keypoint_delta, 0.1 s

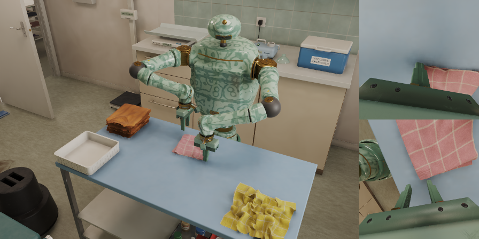R 16 933 1448, 0 100 0, -49 0 -87, 40. L 113 981 1224, 0 100 1, -87 0 48, 0. Base. Camera 1001, -1 52 85, 100 2 0

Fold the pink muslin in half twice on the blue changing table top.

R500500500 L493490505496501501504501497
